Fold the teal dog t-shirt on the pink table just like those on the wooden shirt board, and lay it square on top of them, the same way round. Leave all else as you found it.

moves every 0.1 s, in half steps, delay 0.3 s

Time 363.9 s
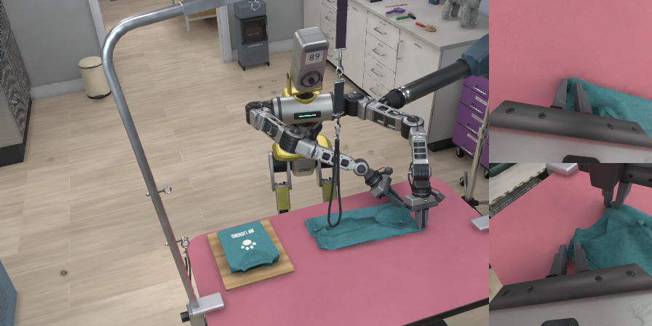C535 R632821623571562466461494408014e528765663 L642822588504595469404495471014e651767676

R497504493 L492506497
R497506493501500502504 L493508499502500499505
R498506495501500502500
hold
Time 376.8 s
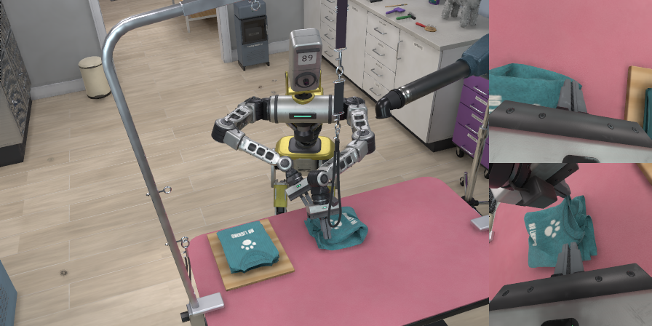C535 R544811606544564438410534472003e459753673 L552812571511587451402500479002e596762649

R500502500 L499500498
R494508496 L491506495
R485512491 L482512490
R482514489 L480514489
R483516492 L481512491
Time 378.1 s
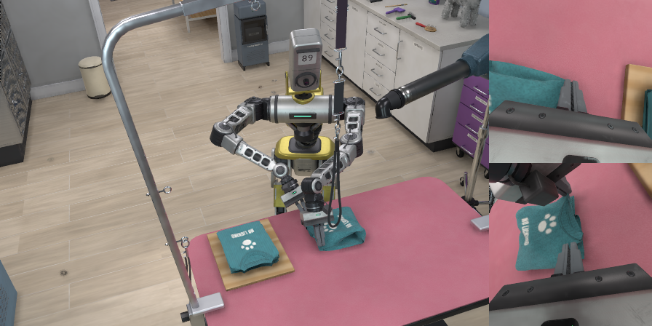C535 R539818603544564437410534472003e457758673 L546818568511587451402500479002e585766651

hold
hold
hold
hold
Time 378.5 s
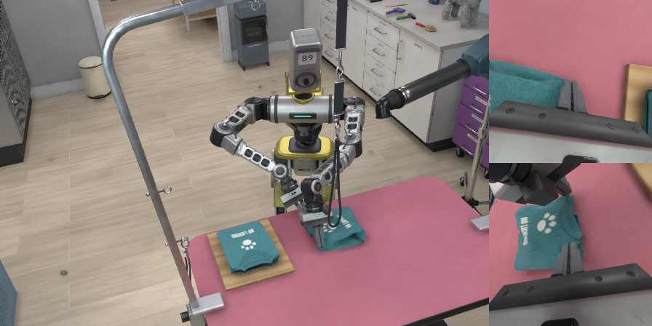C535 R539818603544564437410534472003e457758673 L545818568511587451402500479002e584767651

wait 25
L500500500500500500510
L499500498500500500507
hold
L497500499500500500497
L498500501
L498500501500500500507
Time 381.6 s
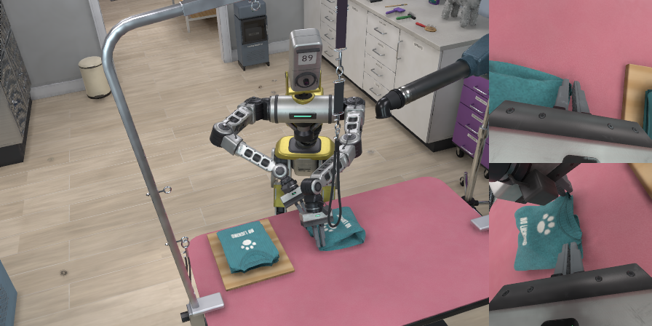C535 R539818603544564437410534472003e457758673 L545818567511587451402500478008e584767651

hold
L500500500
L500500500500502500507
L499500498
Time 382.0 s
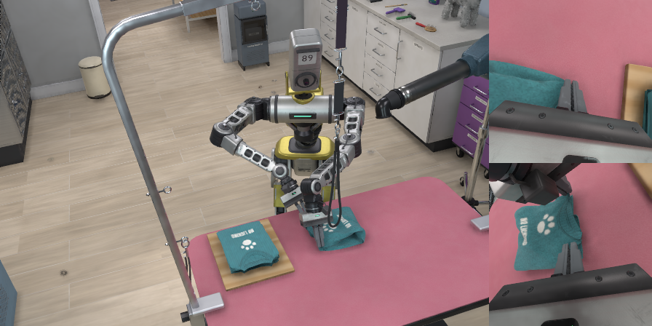C535 R539818603544564437410534472003e457758673 L545818567511587451402500478008e584767651

L497500497
L488500497498502505500
L483500497498504510500
L482500495498506510500
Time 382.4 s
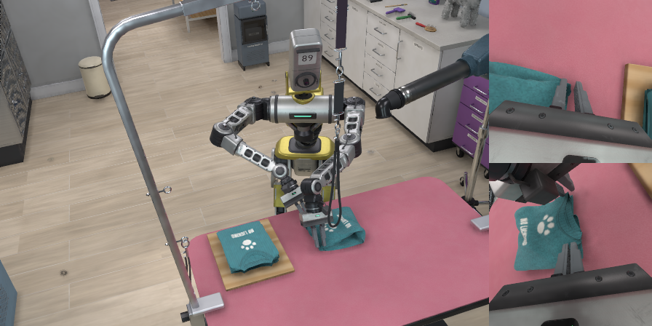C535 R539818603544564437410534472003e457758673 L545818567510587451402500479015e584767651

L487496495497506508505
L496478500
L508460503501500502504
L514452507
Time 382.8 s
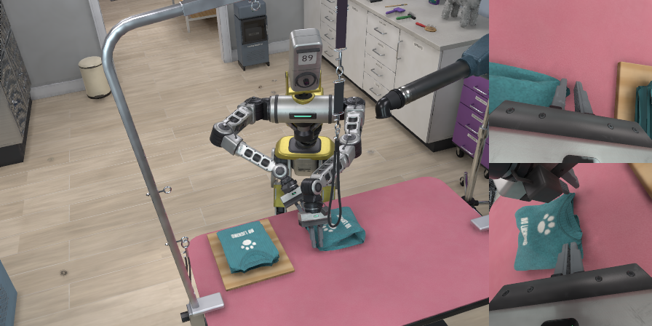C535 R539818603544564437410534472003e457758673 L542818566504586450402494482017e584767651

L517454508500504500500
L519470509501518497500
L520484511501532497500
L520492511503538497500
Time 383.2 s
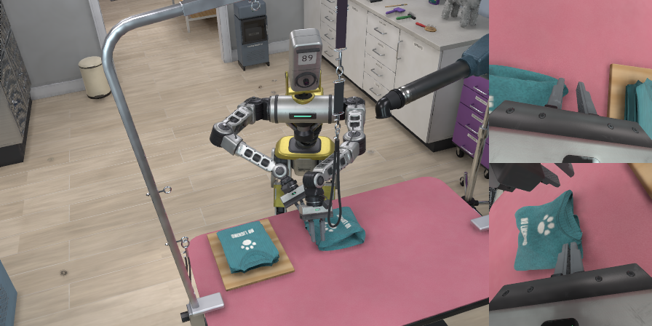C535 R539818603544564437410534472003e457758673 L543810567502586450402493483024e588764650

L520490511503538497500
L519490513503538497500
L522492514503538497500
L524494513503538497500
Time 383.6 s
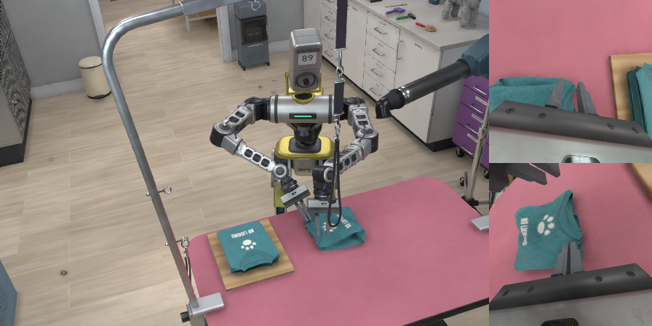C535 R539818603544564437410534472003e457758673 L548806569493587451400495506024e599761649

L523496516503536497500
L524494518503536497500
L525494517503538497500
L528496518500538496500
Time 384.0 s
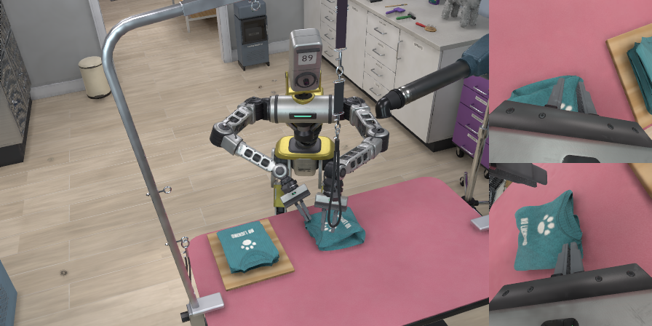C535 R539818603544564437410534472003e457758673 L552805572482588456406497533024e609761650

L527496521500538496500
L527496521503538497500
L530496522503538497500
L530498523503536497500
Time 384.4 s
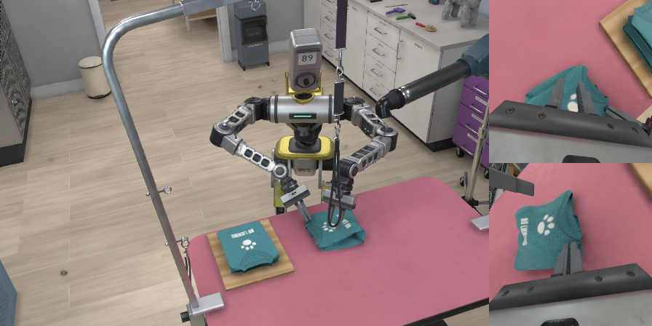C535 R539818603544564437410534472003e457758673 L558803576473589463418500558024e618762651

L531498525503536497500
L531498525503538497500
L533498524502538495500
L534500526502538495500
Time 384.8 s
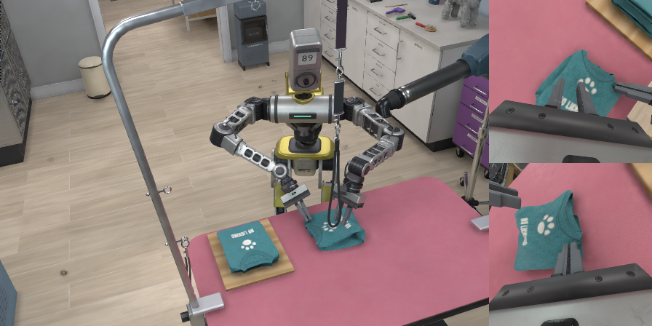C535 R539818603544564437410534472003e457758673 L564803581467590473437500578024e624763653

L535500528503538497500
L537500529503538497500
L534500526503532497500
L518500516501518497500
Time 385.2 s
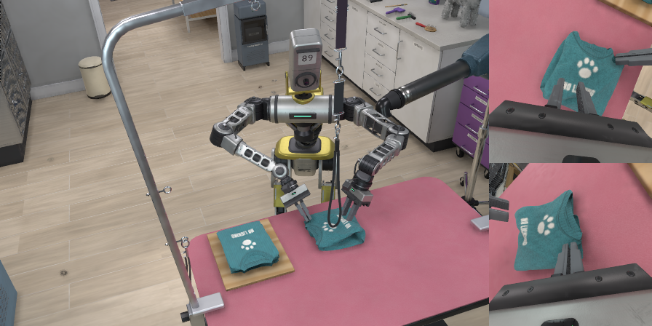C535 R539818603544564437410534472003e457758673 L571802587464592484461501592024e629764655

hold
hold
L499500498500500500500
hold
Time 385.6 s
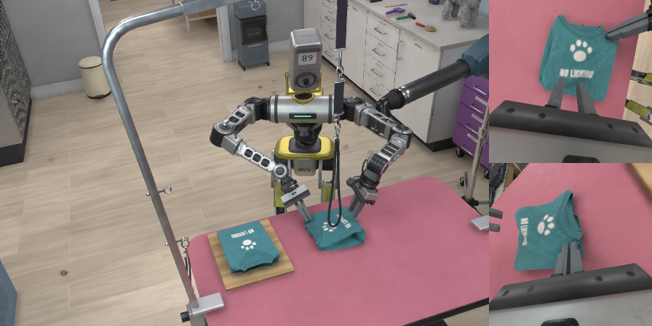C535 R539818603544564437410534472003e457758673 L577802591463593492479500598024e633764656

L499506498
L497526497
L496546495
L496550495
L498544495
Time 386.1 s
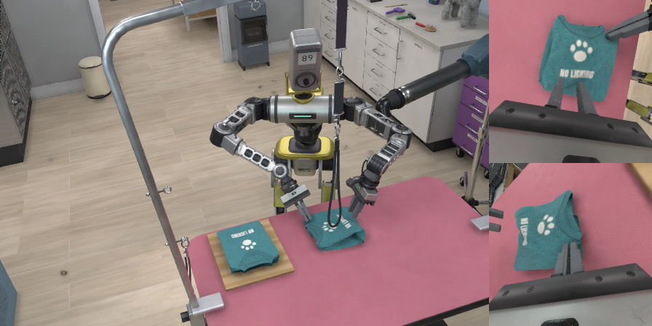C535 R539818603544564437410534472003e457758673 L576803591463593492479500598024e633764656

L498536496
L502532499500500500503
L507526501
L512520501500500500504
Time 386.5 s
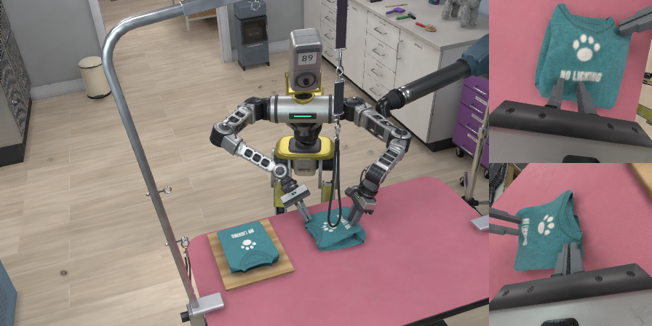C535 R539818603544564437410534472003e457758673 L576813590463593492479500598024e632769656

L514514502
L512510503500500500518
L510506502
L507504501500500500519
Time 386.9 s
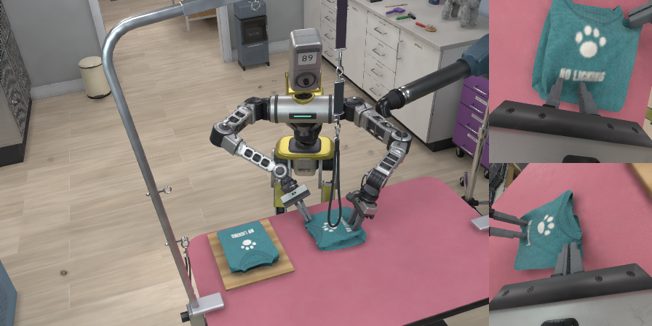C535 R539818603544564437410534472003e457758673 L577818590463593492479500598028e633771656

L507502501e505494502
L505502502500500500518
L504500500
L503502501502500499518
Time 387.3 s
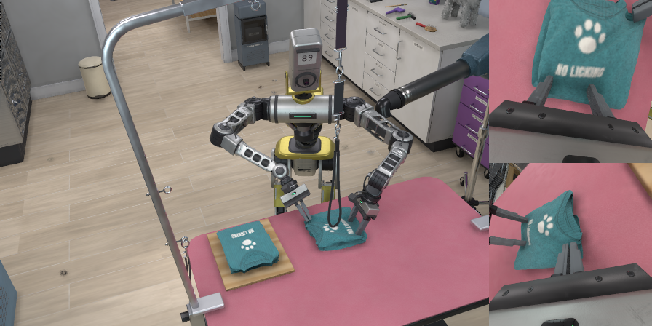C535 R539818603544564437410534472003e457758673 L579819590463593492479500598065e635772657

hold
L500500500500500500500
hold
hold
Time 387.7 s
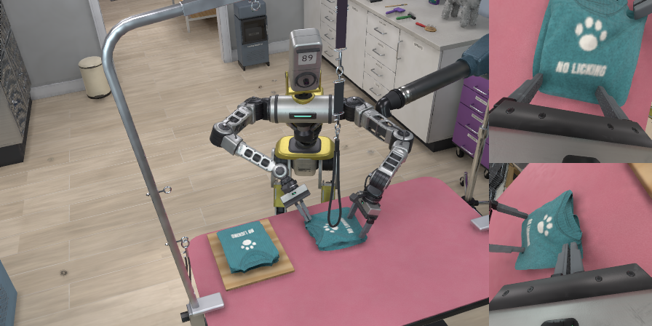C535 R539818603544564437410534472003e457758673 L580819591463593492479500598101e636771658

hold
L498500501
L497492499
L497482497
L493466494
L490452493
L487440491
L487440491
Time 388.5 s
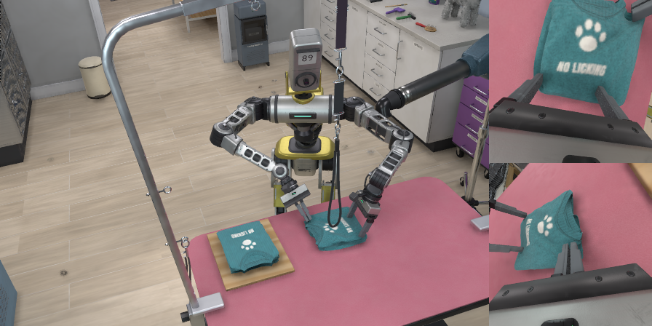C535 R539818603544564437410534472003e457758673 L580818590463593492479500598101e635770657

L493464494
hold
hold
hold
